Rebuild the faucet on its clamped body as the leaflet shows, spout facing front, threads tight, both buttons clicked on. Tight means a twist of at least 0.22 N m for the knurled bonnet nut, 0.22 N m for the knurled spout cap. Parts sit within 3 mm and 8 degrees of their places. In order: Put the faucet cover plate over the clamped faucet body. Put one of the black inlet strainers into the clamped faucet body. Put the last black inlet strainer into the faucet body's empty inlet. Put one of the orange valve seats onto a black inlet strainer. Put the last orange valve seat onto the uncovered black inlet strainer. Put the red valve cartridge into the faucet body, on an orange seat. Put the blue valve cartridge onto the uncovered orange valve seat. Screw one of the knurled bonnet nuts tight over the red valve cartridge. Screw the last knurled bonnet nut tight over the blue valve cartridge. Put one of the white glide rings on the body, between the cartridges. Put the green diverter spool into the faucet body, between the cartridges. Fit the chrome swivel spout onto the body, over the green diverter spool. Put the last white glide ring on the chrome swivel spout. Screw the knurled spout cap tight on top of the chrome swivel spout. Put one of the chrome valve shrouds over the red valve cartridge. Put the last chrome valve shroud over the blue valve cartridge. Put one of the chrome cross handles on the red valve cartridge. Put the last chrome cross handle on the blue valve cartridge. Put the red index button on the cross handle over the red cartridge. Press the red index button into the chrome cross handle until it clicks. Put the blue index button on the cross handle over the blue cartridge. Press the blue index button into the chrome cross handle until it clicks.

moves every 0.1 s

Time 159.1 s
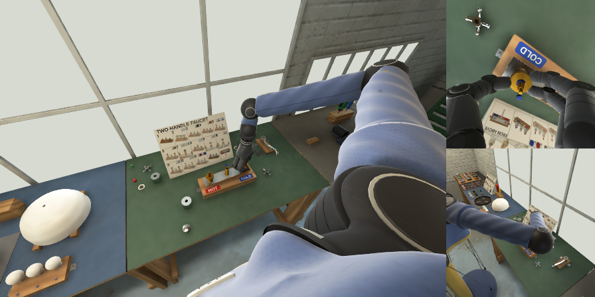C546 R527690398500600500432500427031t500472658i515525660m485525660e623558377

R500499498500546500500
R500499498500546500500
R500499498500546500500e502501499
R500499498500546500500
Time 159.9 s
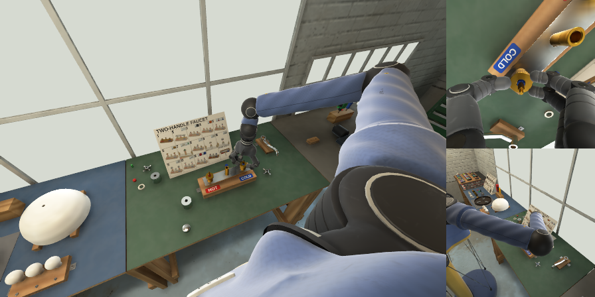C546 R527690398500600500417500556031t500472658i515525660m485525660e624560376

R499499498500546500500
R499499498499545500500
R499499498499544500500e498501501
R499499498500539500500
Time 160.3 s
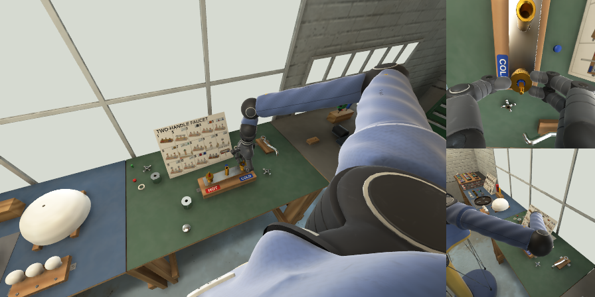C546 R527690398500600500472500596031t500472658i515525660m485525660e624561376

R499499498500524500500
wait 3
Rt500504499i500496499m500496498
Rt500500501i500499500m500499500
Rt500498500i500501500m500501500
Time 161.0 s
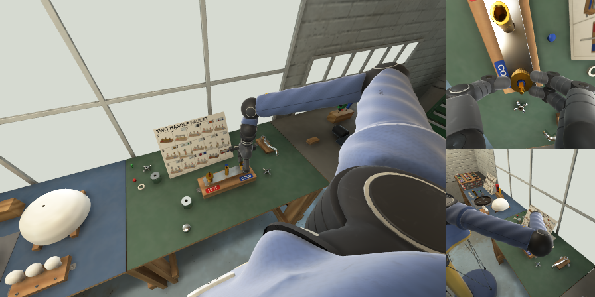C546 R527690398500600500493500600032t500471659i515526660m485526660e624561376

Rt500497500i500503500m500503500
Rt500496500i500504500m500504500
Rt500497500i500504500m500504500
Ri500503500m500504500
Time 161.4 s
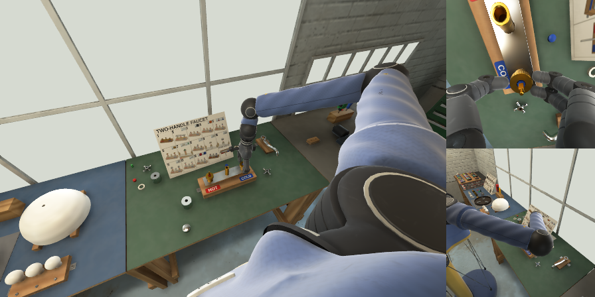C546 R527690398500600500492500600040t500467658i515530660m485530660e624561376

Ri500502500m500502500
hold
R500498499
R500498499500490499500
R500498499500473499500
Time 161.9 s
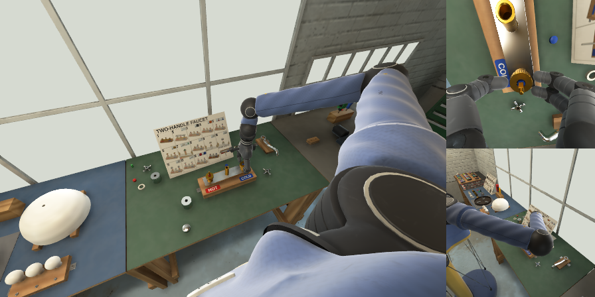C546 R527690398500600500480500598042t500467658i515531660m485531660e623561376

R499499498500460500500
R500499498500455500500e501496500
R500498499501453500500
R499497499501454500500
